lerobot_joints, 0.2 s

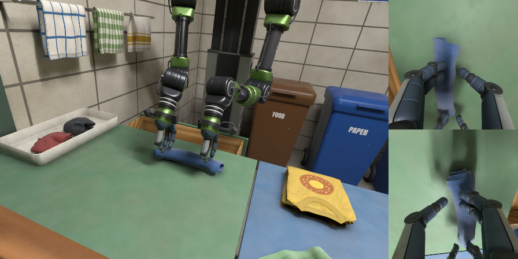R joints -22 11 95 -14 -72 -158, 558 -54 871, -5 0 -100, -100 0 5, 20, tips 0 -19 146, 12 18 147, -12 18 147. L joints -16 7 101 -10 -72 -164, 546 104 871, -5 0 -100, 100 0 -5, 20, tips 0 19 145, 12 -18 147, -12 -18 146. Torso joints 656. Base. Camera 1179 264 1273, -86 -29 -43, -36 93 8
{"right_j1.pos": -21.8, "right_j2.pos": 11.2, "right_j3.pos": 95.3, "right_j4.pos": -13.7, "right_j5.pos": -72.0, "right_j6.pos": -157.9, "right_grip.pos": 16, "right_thumb_x.pos": 0.0, "right_thumb_y.pos": -19.3, "right_thumb_z.pos": 146.0, "right_index_x.pos": 11.5, "right_index_y.pos": 18.4, "right_index_z.pos": 146.9, "right_middle_x.pos": -11.5, "right_middle_y.pos": 18.3, "right_middle_z.pos": 146.7, "left_j1.pos": -16.0, "left_j2.pos": 6.9, "left_j3.pos": 100.8, "left_j4.pos": -10.0, "left_j5.pos": -71.9, "left_j6.pos": -164.0, "left_grip.pos": 16, "left_thumb_x.pos": 0.0, "left_thumb_y.pos": 19.0, "left_thumb_z.pos": 145.3, "left_index_x.pos": 11.5, "left_index_y.pos": -18.3, "left_index_z.pos": 146.7, "left_middle_x.pos": -11.5, "left_middle_y.pos": -18.3, "left_middle_z.pos": 146.3, "t1.pos": 656.3, "forward.pos": 0.0, "left.pos": 0.0, "turn_left.pos": 0.0}

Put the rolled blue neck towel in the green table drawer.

{"right_j1.pos": -23.3, "right_j2.pos": 6.8, "right_j3.pos": 100.7, "right_j4.pos": -15.6, "right_j5.pos": -70.6, "right_j6.pos": -156.3, "right_grip.pos": 16, "right_thumb_x.pos": 0.0, "right_thumb_y.pos": -19.2, "right_thumb_z.pos": 146.0, "right_index_x.pos": 11.5, "right_index_y.pos": 17.8, "right_index_z.pos": 146.8, "right_middle_x.pos": -11.5, "right_middle_y.pos": 18.1, "right_middle_z.pos": 146.8, "left_j1.pos": -17.4, "left_j2.pos": 2.6, "left_j3.pos": 105.7, "left_j4.pos": -11.7, "left_j5.pos": -70.4, "left_j6.pos": -162.7, "left_grip.pos": 16, "left_thumb_x.pos": 0.0, "left_thumb_y.pos": 18.8, "left_thumb_z.pos": 145.4, "left_index_x.pos": 11.5, "left_index_y.pos": -18.0, "left_index_z.pos": 146.8, "left_middle_x.pos": -11.5, "left_middle_y.pos": -18.7, "left_middle_z.pos": 146.3, "t1.pos": 656.3, "forward.pos": 0.0, "left.pos": 0.0, "turn_left.pos": 0.0}
